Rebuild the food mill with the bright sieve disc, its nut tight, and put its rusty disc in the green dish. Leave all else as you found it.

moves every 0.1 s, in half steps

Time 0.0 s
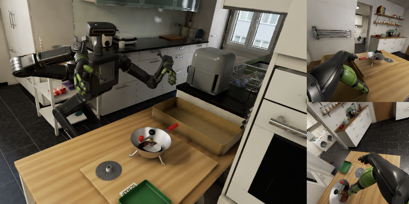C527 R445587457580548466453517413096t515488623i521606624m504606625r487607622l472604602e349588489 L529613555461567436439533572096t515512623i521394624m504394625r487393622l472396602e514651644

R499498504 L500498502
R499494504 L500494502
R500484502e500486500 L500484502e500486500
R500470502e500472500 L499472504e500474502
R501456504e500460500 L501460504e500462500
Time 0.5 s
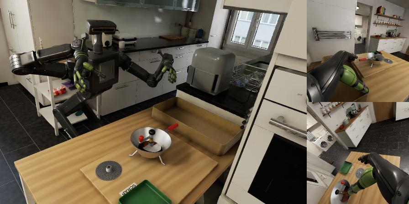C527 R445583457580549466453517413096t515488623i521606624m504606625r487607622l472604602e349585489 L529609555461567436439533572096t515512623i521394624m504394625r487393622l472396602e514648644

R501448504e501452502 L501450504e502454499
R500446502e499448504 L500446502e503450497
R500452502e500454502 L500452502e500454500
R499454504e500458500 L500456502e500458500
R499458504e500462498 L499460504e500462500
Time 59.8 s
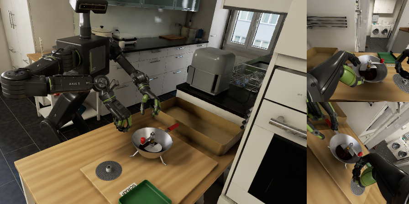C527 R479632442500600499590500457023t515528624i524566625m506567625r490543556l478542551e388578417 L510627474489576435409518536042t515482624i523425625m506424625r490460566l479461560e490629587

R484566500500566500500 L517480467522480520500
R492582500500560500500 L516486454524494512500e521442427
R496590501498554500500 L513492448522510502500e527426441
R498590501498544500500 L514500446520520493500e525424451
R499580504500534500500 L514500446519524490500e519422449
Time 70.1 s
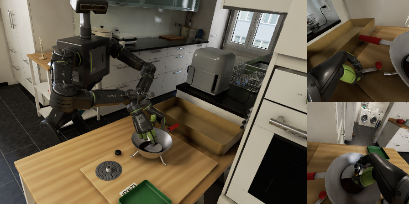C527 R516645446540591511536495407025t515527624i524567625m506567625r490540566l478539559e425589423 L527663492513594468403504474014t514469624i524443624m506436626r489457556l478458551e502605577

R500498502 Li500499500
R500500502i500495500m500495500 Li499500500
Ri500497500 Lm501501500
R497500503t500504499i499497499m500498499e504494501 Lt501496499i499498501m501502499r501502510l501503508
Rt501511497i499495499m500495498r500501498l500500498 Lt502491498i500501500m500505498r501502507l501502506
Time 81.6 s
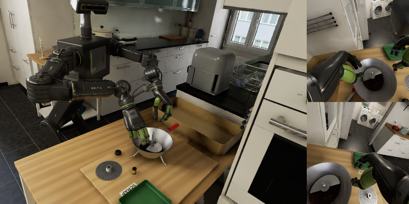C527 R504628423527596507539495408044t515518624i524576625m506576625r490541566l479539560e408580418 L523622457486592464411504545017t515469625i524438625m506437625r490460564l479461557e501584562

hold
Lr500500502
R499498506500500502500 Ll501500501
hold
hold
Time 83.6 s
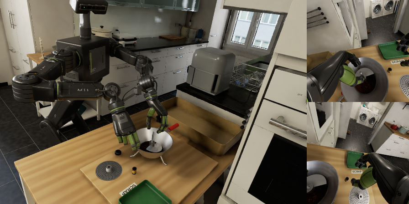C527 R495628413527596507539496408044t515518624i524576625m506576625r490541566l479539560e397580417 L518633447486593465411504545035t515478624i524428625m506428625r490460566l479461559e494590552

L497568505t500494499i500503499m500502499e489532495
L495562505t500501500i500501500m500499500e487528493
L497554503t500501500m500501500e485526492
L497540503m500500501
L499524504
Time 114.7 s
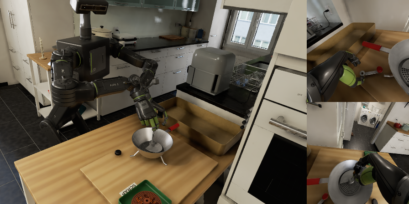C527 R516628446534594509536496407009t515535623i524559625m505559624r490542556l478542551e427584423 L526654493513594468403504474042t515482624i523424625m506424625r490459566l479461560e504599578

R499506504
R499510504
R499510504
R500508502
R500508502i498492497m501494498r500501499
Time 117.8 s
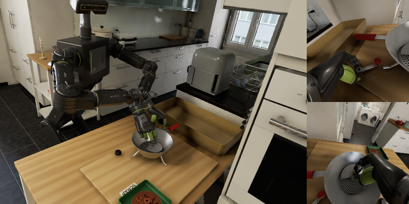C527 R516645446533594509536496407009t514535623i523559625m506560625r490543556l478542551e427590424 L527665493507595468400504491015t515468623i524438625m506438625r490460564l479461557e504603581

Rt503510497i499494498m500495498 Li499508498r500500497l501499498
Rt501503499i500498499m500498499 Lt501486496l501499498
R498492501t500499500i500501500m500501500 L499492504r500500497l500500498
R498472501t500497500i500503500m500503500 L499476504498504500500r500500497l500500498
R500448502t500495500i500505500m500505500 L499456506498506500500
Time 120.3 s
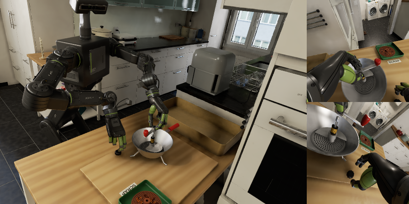C527 R477655441500600500553500415050t515514624i524579625m507579625r490540566l478539559e404588418 L517628447482591464414504551014t515468624i524438625m506439624r490458556l478458551e496586555

L499496504498500500500
hold
L499498504
L500502502i498508497r500499499l500500499
L501506502
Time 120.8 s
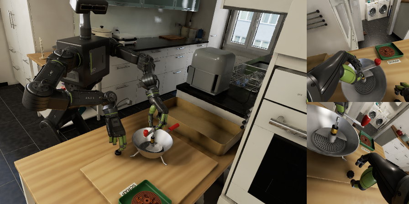C527 R477655441500600500553500415050t515514624i524579625m507579625r490540566l478539559e404588418 L518629447482591463414504551014t515468624i524438625m506439624r490458556l478458551e496586555

L501508502
L500508502
L498508501
L497508503
L497508503
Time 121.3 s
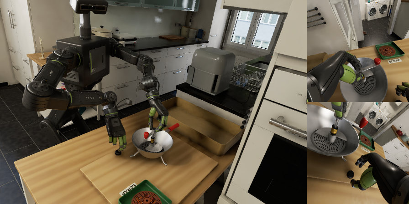C527 R477655441500600500553500415050t515514624i524579625m507579625r490540566l478539559e404588418 L518632447482591463414504551014t515468624i523438625m506439624r490457555l478458551e496588555

L499510504
L499508504
L499508504
L499508504
L499508504
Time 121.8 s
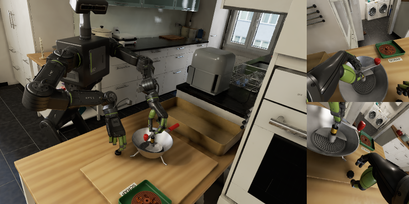C527 R477655441500600500553500415050t515514624i524579625m507579625r490540566l478539559e404588418 L518635447482591463414504551014t515468624i523439625m506439624r490457555l478458551e496590555

L500508502e496498493
L500508502
L500506502
L499508504m500505498
L499508504
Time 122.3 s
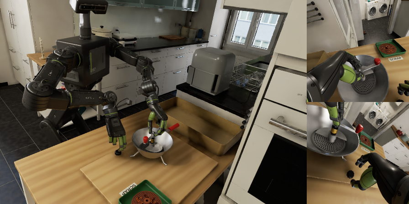C527 R477655441500600500553500415050t515514624i524579625m507579625r490540566l478539559e404588418 L518637447482591463414504551014t515468624i523439625m506439624r490457555l478458551e495590555

L499508504
hold
hold
L500498502
hold
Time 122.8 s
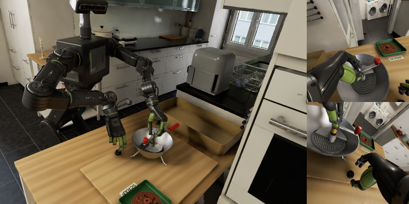C527 R477655441500600500553500415050t515514624i524579625m507579625r490540566l478539559e404588418 L518639447482591463414504551014t515468624i523439625m506439624r490457555l478458551e495591555

hold
R499524506t500505500i500495500m500495500 L499496504t500489497i499506498m500504499
R498548510 L499492504t500496499i500502500m500501500
R498548508 L500478502t500501500i500499500m500499500
R499532504t500504500r500500499 L500462502t500503500i500497500m500497500
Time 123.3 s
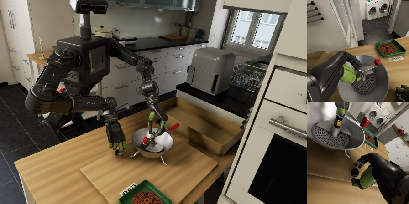C527 R477664442500600500553500415041t515519624i524574625m506574625r490540566l478539559e406591418 L518636447482591463414504551017t515470624i523438625m506438625r490457555l478458551e495590555

R497514503t500501500r499500500 L499458504t500505500i500495500m500495500
Rt500505500i499497500m500497500r500500499 L497462503t500506500i500493500m500492500r500501502l500501504
R499498504t500499500i500499500m499500500r500500501 L497478503r500502506l500501503
R500498502t500499500m499500500 Li500496500r500501505l501502506
Rm500501500 Lm500498500r500501507l501501503
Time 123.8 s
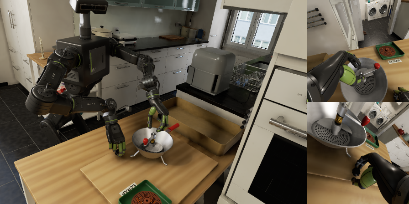C527 R477665442500600500553500415038t515520624i524573625m506574625r490540566l478539559e406592419 L518630447482591463414504551031t515476624i523430625m506430624r490459561l478460555e496587555

Ri500501500 Lm501499501
Rt500505500i500494500m501494500 Lr500501504l500500502
Rt500511500i500489500m500489500r500500499 Lr500500502
R500500502t500511500 L497496503r500500502
Rt500505499i499498499m500498499 Ll501500502
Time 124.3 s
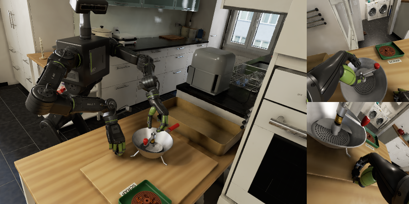C527 R477665442500600500553500415025t515526625i524565626m506566626r490540566l478539559e406592419 L518630447482591463414504551032t515476624i523430625m507429625r490460566l478461558e496587555

R497502503t501511497i499497498m500496497r500500497l501500498
Rt502519494i499494497m500493496e504494499
Ri499492498m499491497r500500497l501500497
R500498502t501518495i499491498m499490497r500500497
Rt501518495l500500498
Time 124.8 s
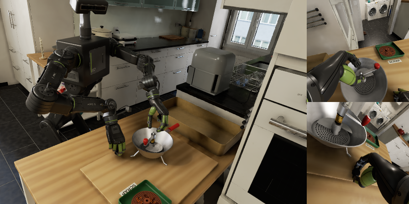C527 R477666442500600500553500415023t516528624i524565625m506566625r490540562l479539556e407591419 L518630447482591463414504551032t515476624i523430625m507429625r490460566l479461559e496587555

R500494502500498500500r500500497l500500498 L496498507499502498500i500499500m500501500
R500474502500482500500r500500497l500501498 L491502529488512491500t501495499i500501500m499503499r500500499
R500446502500464500500 L481506557477522484500t500500501i500499500m500501500e547524590
R499420504500450498500r500501497l500501498 L473508584465534477500t500494499i500502500m500503499
R499406506500440498500 L465510598457542473500t501489497i500506499m500505498r500500497l500500497
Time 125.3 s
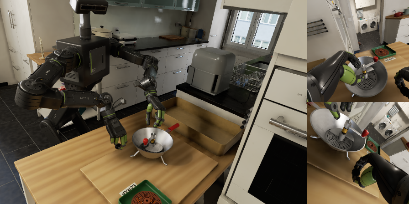C527 R477653442500600500575500434022t516528624i524565625m506566625r491541558l479541553e398586417 L514632459487585449428527563027t515473624i523430625m507432625r490460566l479461559e504592573

R499400504500434500500 L462512602456546470500t500501500i500501500m500499500r500500501l500500501
R500402502500432500500r499501499l500501498 L464516592458544471500r500500501l500500501
R508414500502430500500 L471532557466534479500
R516428500502428500500 L477548519479520486500
R529448501502426500500t500518495r500501499 L486550488489510493500
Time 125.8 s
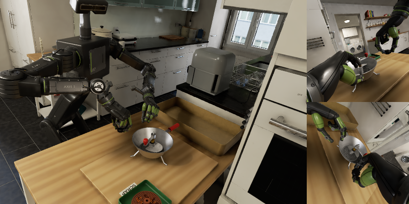C527 R479631442500600500600500492022t516528624i524565625m506566625r490542557l478542551e383579418 L506640474485571431456558569029t515475624i523431625m506431625r490460566l479461560e502613599

R538464503500426500500 L492546475
R547478510500426500500 L494534474
R550488513500426500500e569496495 L493524478
R553496511500428500500e581498498 L497512489
R555500510500428500500t502511497i499494499m500494499r500501500e594504503
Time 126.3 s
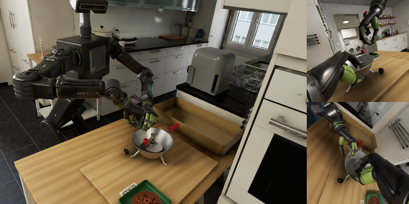C527 R493627443500600500583500556000t516545619i523557623m505557622r490542556l478542551e398578417 L505647468484570430457559569029t515475624i523431625m506430625r490460566l479461560e498620593

R555502510500426500500e600510511
R543496509500440498500t500489504i501505502m501505503r500498510l501497509e585504513
R521496505500470498500t499485505i501506502m501507503r500497509l501498508e545502509
hold
Rr500500502l500500503
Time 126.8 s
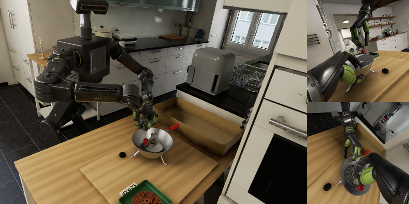C527 R501627444500600500559500581014t515533624i523562625m506562625r490540565l479539558e414579419 L505647468485570430457559569029t515475624i523431625m506430625r490460566l479461560e498620593

Rr500500501
Rr500500501
Rt500497500i500503500m500502500 Lt500503500i500497500m500498500
R494498500500512500500t500486500i500514500m500514500 L501490511t500506500i500494500m500495500
R484500498500528500500t500483500i500517500m500517500 L503478521
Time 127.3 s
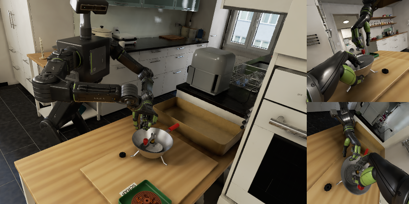C527 R500627444500600500564500576030t515525625i524569625m507569625r490540566l479539560e413579419 L506646469484570430457559569036t515479624i523427625m507427625r490460566l479461560e498620594

R472500495500544500500 L503468528
R465500493498558500500 L501466529
R461502492498566500500 L500466531498500501500
R463502493500568500500 L498466531493500502500
R463502491500570500500 L496462534488500505500
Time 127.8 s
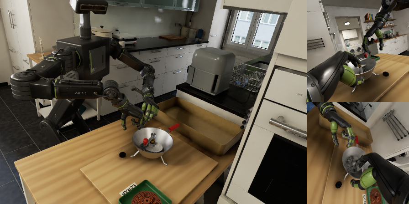C527 R490628441500600500595500530050t515514624i524579625m506580625r490540566l479539560e396578417 L506638476484568428456560567041t515481624i523425625m507426625r490460566l479461560e501616602

R463504491500570500500 L490460539482500506500
R463506491500570500500 L483458541478500507500
R465510491500570500500 L478458540473502510500
R471518493498570501500 L476458539470502511500
R479528495498570501500 L476460539470500511500
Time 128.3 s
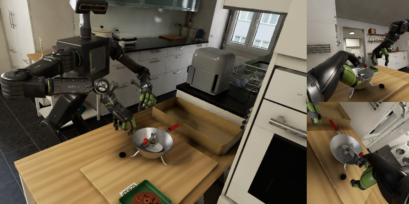C527 R481632438500600500594500467050t515514624i523579625m506580625r490540566l479539560e387579417 L501626486479548415451570552041t515481624i523425625m507426625r490460566l479461560e493626614

R490544498500570500500e542504496 L478458540470500511500
R499562498500568500500 L478458540471500509500
R506572500498568500500 L476458539471500509500
R508578502498566500500 L474460537470500511500
R507566504498554500500 L478466531475502510500
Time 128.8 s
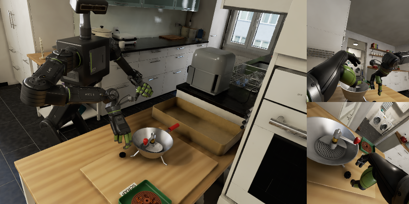C527 R482651438500600500558500418050t515514624i523579625m506580625r490540566l479539560e403583417 L494615495475522406444577532041t515481624i523425625m507426625r490460566l479461560e479638620

R505548503498540500500 L483474527480502507500
R503526503500524500500 L489482518487500503500
R500508502500510500500
R498498501
hold
hold
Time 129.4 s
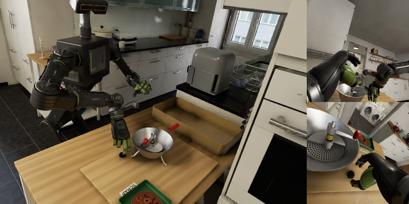C527 R483656438500600500545500411050t515514624i523579625m506580625r490540566l479539560e410587419 L493612498475515404443578527041t515481624i523425625m507426625r490460566l479461560e474641621

hold
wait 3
R497524503t500506500i500495500m500496500
R495548503
R495548503m500496500e513514505 L500500502
R497532503i500499500m500499500
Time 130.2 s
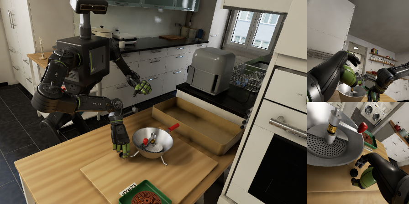C527 R482664438500600500545500411041t515519624i523575625m506576625r490540566l479539560e412590419 L493612498475515404443578527041t515481624i523425625m507426625r490460566l479461560e474641621

R499514504t501509499i500496500m500496500r500500498l500500498
Rt500503500i500499500m500499500r499500500l500500499
R500498502t501510498i500494499m500495499r500500498l500500498
Rt499495500i500501500m500500501r500500501l500500501
Rt499502500i500495500m500495500
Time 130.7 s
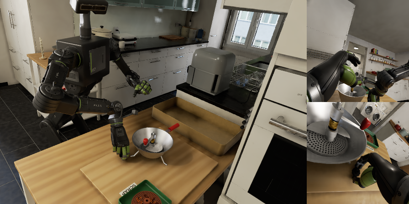C527 R483666438500600500545500411029t516527623i523571625m506572625r490540565l479539558e412591419 L493612498475515404443578527041t515481624i523425625m507426625r490460566l479461560e474641621

Ri500492501m500490501
R500500502m500495500
Rt500503500i500495500m500495500
R497500503t501504499i500499499m500499499
Rt502512497i499496498m500495498r500501498l501500498
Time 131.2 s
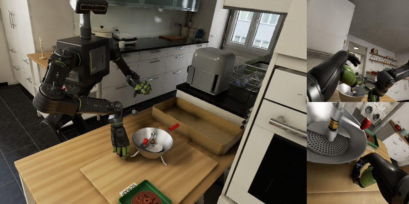C527 R483666438500600500545500411025t515526624i524565626m506566625r490540566l478539560e413591419 L493612498475515404443578527041t515481624i523425625m507426625r490460566l479461560e474641621

R498500501t502520494i499492497m499491496r500500497
Rt502520494i499490497m499490496l501500497
Rm499490496r500500497l501500497
Rr500500497
Rt501519495l500500498
Rr500500497l500500498
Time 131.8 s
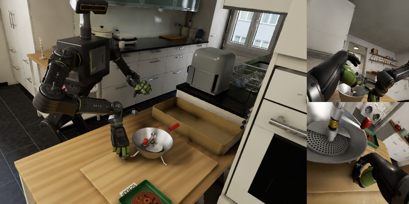C527 R482667438500600500545500411022t515527624i524564625m506566625r490540560l479539555e412591419 L493612498475515404443578527041t515481624i523425625m507426625r490460566l479461560e474641621

R498500501
Rr500501497l500501498
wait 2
R493472502504500499500r499501498l500501498 L498498500
R489444503511500499500 L497500495
R490424506521498497500 L497500495
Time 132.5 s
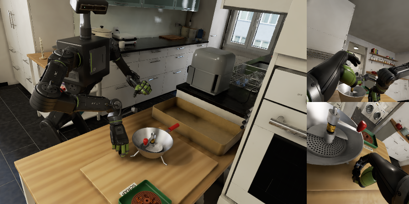C527 R481661438500600504545503411022t515528624i524564625m506566625r490541557l478541551e409588418 L493612497475515404443578527041t515481624i523425625m507426625r490460566l479461560e474642620

R493420513532498496500i498491497r500502499l500501499 L497500495
R498424522547498493500 L499500496
R507434531558496490500 L499500496
R513446536565496490500 L499500498
R517456539569496489500 L499500496
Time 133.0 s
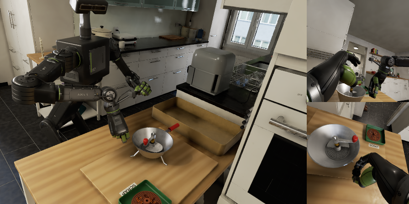C527 R482643446506588547549538422022t515527624i524564625m506566625r490543556l478542550e395582417 L492613495475515404443578527041t515481624i523425625m507426625r490460566l479461560e474642619

R518464542569496489500 L499500496
R520468542569496489500 L497500495
R520470544569496489500t500519494 L497500497
R520470544569496489500e508508500 L499500496
R518468550569496489500 L499500496
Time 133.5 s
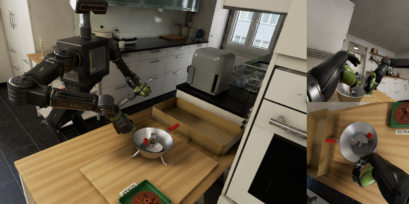C527 R488633459510542590558571461022t514528624i524564625m506566625r490543556l478542550e392583417 L492613493475515404443578527041t515481624i523425625m507426625r490460566l479461560e474643617

R516468551565496490500 L499500496
R513470555560496490500 L497502497
R509468556556498491500 L497500497
R504468557551498492500 L497500495
R503470554545498493500 L499500496
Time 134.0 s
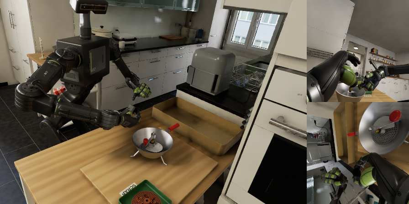C527 R491623473508489599566575503022t514528624i524564625m506566625r490543556l478542550e397590418 L492614492475515404443578527041t515481624i523425625m507426625r490460566l479461560e473643615

R504474550541498494500 L499500498
R502478542533498494500e508548510 L498500500
R499486527519498497500e502538509
Re499516504
L498496501
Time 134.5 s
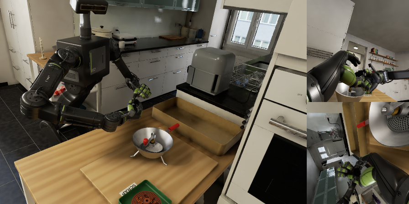C527 R492617481506465594568570522022t514528624i524564625m506566625r490543556l478542550e398599419 L492614491475515404443578527041t515481624i523425625m507426625r490460566l479461560e473644614

hold
Li500501500
L502502500
L503504497
L501506494
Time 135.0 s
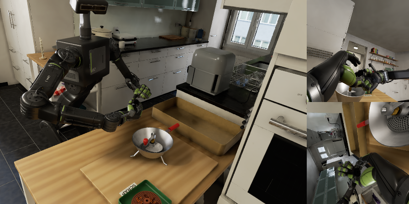C527 R492618481506465594568570522022t514528624i524564625m506566625r490543556l478542550e398599419 L492615490475515404443578527040t515481624i523426625m507426625r490460566l479461560e474644614

L501506494
L501504494
L501502494
L500502494
L498502493
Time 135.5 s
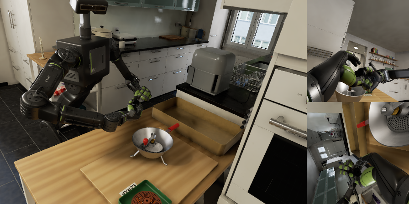C527 R492618481506465594568570522022t514528624i524564625m506566625r490543556l478542550e398599419 L493617488475515404443578527040t515481624i523426625m507426625r490460566l479461560e474644611

L498502491
L498502491
L498502493
L499502496
hold
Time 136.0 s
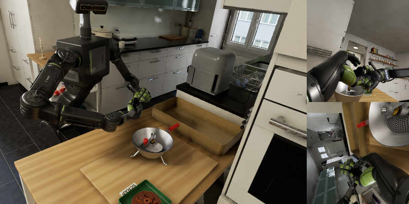C527 R491618481506465594568570522022t514528624i524564625m506566625r490543556l478542550e398599419 L493618485475515404443578527040t515481624i523426625m507426625r490460566l479461560e473645609

hold
hold
Lt500488500i500511500m500511500
hold
Lt500492500i500508500m500508500
Lt501498499i500497500m500497500r500500499l500500499
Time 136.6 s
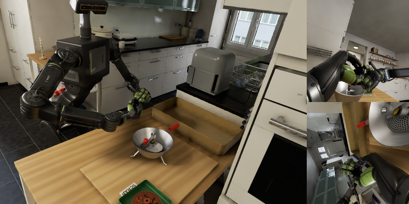C527 R492618480506465594568570522022t514528624i524564625m506566625r490543556l478542550e398599419 L493618485475515404443578527026t515475625i524434626m507435625r490460566l479461560e473645609

Lt501491497i499500499m500499499r500500497l500500498
Lt502484495i499504498m499503497l501500497
Lt501487497i499504499m499504498r500500497
Lt501491498i500504499m500503499r500500497l501499498
L500496502t501490498i500505499m500503500r500500497l501500498
Lt501489498i500506499r500500497l500500498
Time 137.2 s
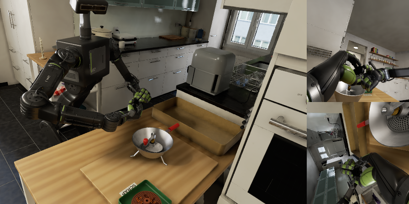C527 R492617481506465594568570522022t515527624i524564625m506566625r490543556l478542550e398599419 L493618485475515404443578527025t515473624i524433625m506434624r490460561l479460555e473645609

Lt501488497m500503499r500500497l500500498
Lt501494499i500502500m500501500r500500499l500500499
L499496504t500499500i500499500m500499500r500500501l500500501
L498496501t500502500i500497500m500497500
L496498499i500497500
Li500498500r500500501
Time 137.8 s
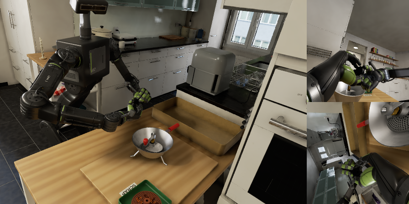C527 R491618481506465594568570522022t515527624i524564625m506566625r490543556l478542550e398599419 L493618485475515404443578527030t514477624i524431625m506432624r490460561l479460555e473645608

L498500500m500499500
L498498500
Rt500520494m501491497
hold
Lt501499499
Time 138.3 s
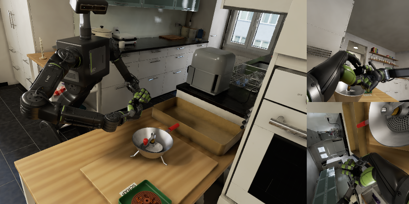C527 R491618481506465594568570522022t514528624i524564625m507566625r490543556l478542550e398599419 L493618484475515404443578527030t514477624i524431625m506432624r490460562l479460555e473645608

Lt501500500i500504500m500503501r500500505l500501504
hold
L497498503t501501501m500503501
Li500504500m500504500
Rt503520494i498491498 Lt500497500i499500500m500501500
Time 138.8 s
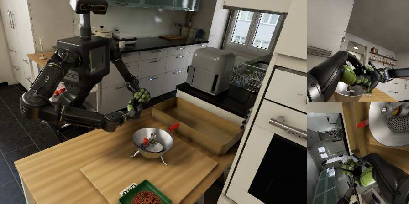C527 R491618481506466594568570522022t513528624i524564625m507567625r490543556l478542550e398599419 L492618484475515404443578527028t515478625i524435625m506435625r490460566l478461559e473645608

Lt501489498i499503499m500504498r500499498l501499499
Lt501482496i499506498m500506497r500500497l501500497
Lt501482495i499508498m500508497
Lt501482495i499509498m500510497r500500497l501500497
Li499509498r500500497l501500497
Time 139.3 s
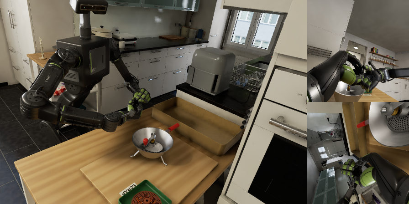C527 R492618481506465594568570522023t514528624i524564625m507567625r490543556l478542550e398599419 L492618484475515404443578527024t516474624i523435625m506436625r491460563l479461556e473645608

hold
Lm499510496r499500497l500500498
hold
Rt503515496i499493498m500492497 Lr500500497l500500498
Rt501505499i499498499m500497499
Rt500499500i500501500m500501500
Rt500497500i500503500m500503500 Lt500483495r500499499l500499499
Rt500495500i500505500m500505500
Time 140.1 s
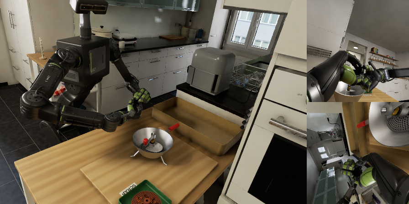C527 R492618481506465594568570522026t513526624i524566625m507569626r490543556l478542550e398599419 L492618484475515404443578527023t516474624i524436625m506436625r491460558l479461552e473645608

Rt501491500i500511500m500509500r500498504l500498504
Rt501493500i500509500m499506500r500499504l500499503 Lr499499499l500499499
Ri500505500r500498507l501498506
Rr500500504l501499503
Rr500500504l500500502 Lr500498499l500499500
